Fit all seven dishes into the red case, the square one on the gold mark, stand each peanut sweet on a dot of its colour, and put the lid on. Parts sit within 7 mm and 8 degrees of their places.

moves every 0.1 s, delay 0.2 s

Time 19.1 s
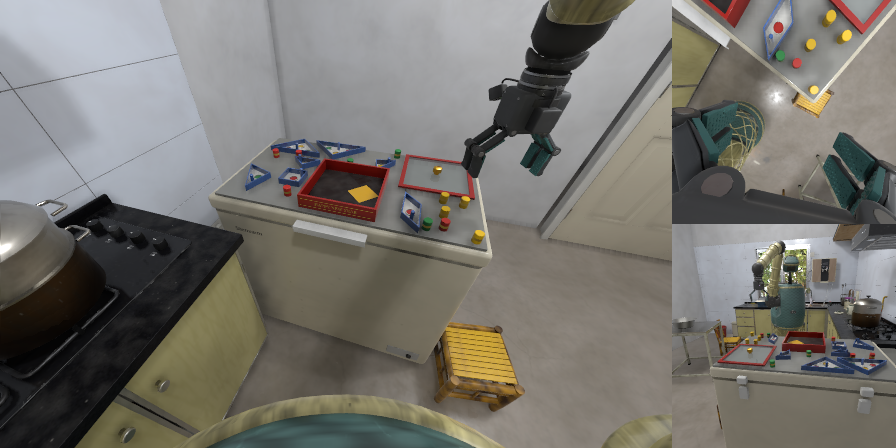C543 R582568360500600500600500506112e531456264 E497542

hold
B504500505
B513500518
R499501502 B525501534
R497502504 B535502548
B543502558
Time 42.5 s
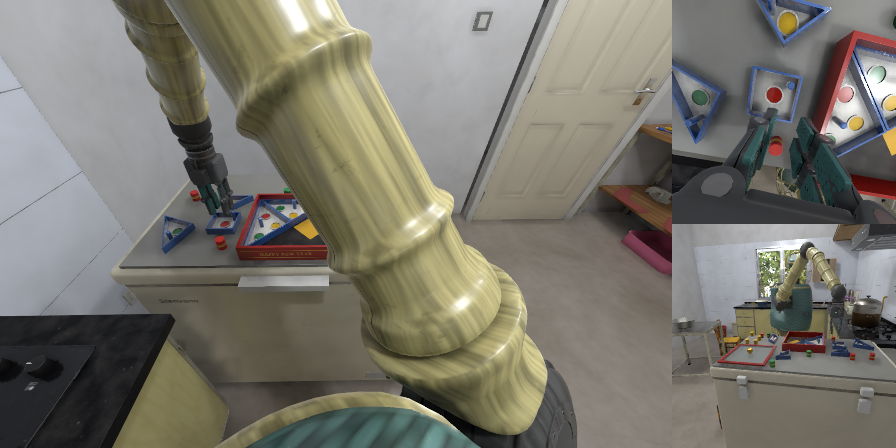C541 R414609393500600500600500509028e472480315 E457540

R457501491500462500500
R457501491500463500500
R458502491500463501500
R459505491500464501500
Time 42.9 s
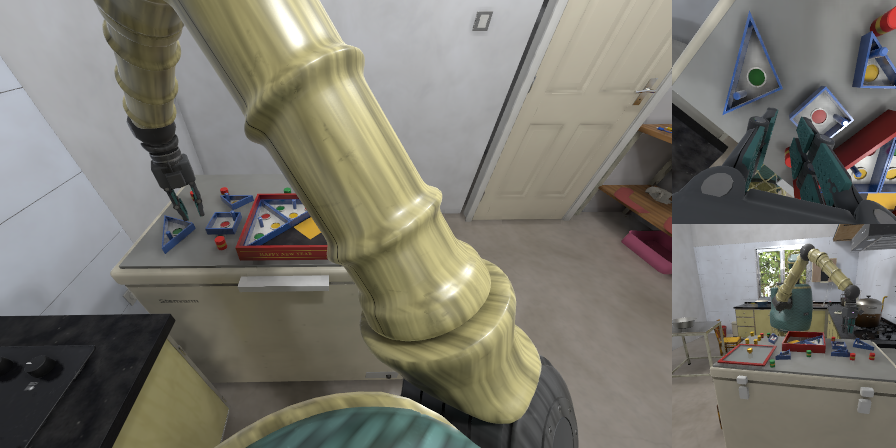C541 R398610390501600500583499556028e470484320 E457540

R465509493500477501500
R472512495500491501500
R482511496
R491508497500500500500
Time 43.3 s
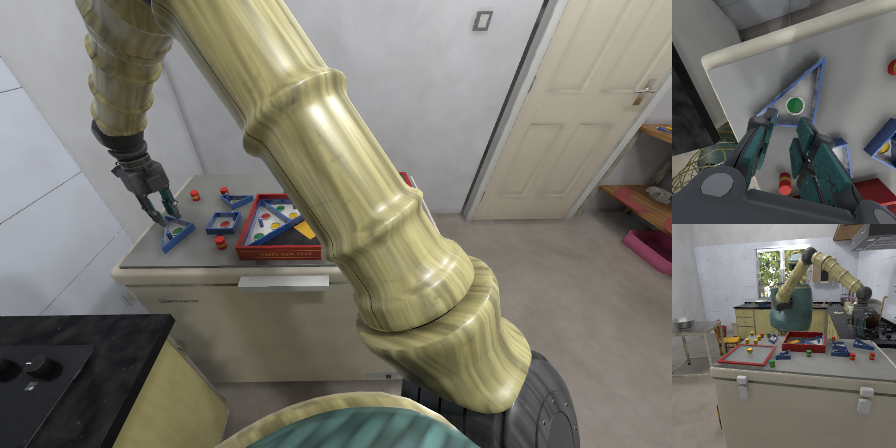C541 R381613387500600500552500586028e466491327 E457540

R497506499
R500504500
R501502500
hold
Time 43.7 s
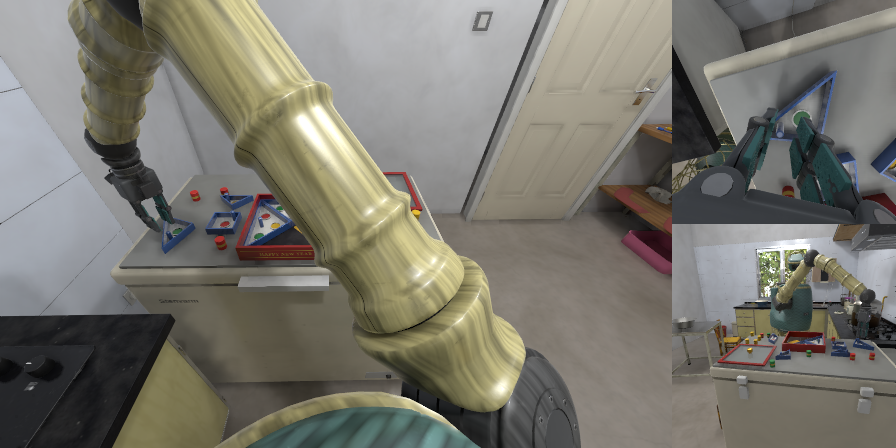C541 R377616386500600500551500586028e462495328 E457540

hold
R499510499500500501500
R499519499
R499520500
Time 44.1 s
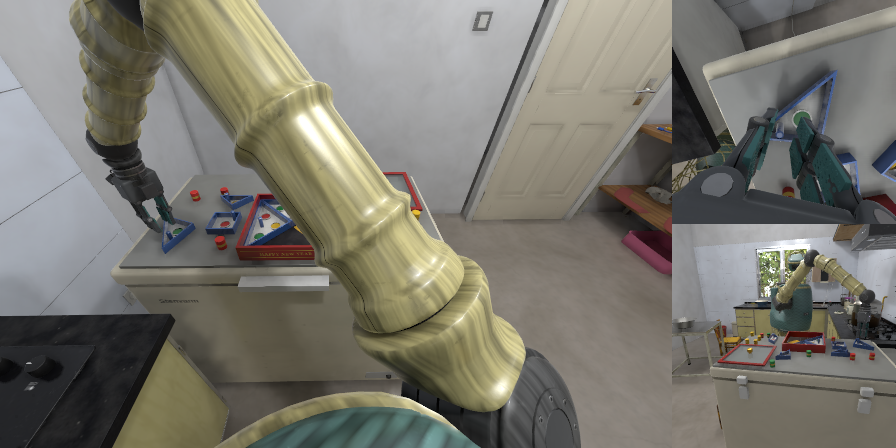C541 R377618386499600500551500586028e462496329 E457540

R499514500
R500506499
hold
R500501500500500500472
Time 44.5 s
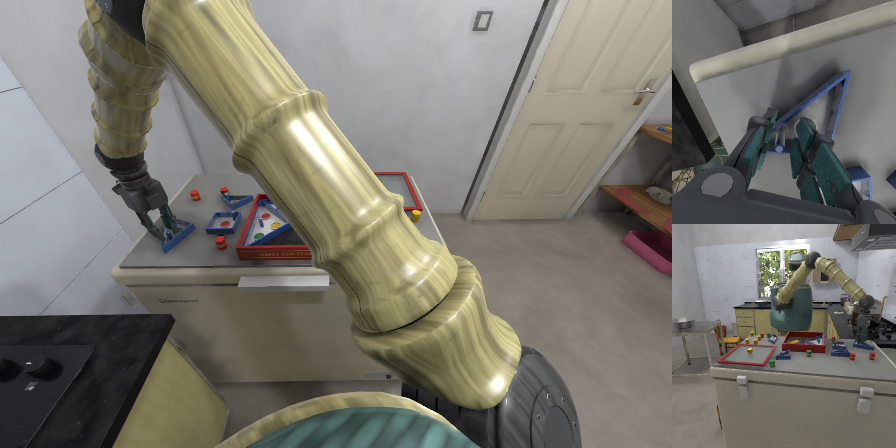C541 R377624386499600500551500586028e460498330 E457540

hold
hold
hold
hold
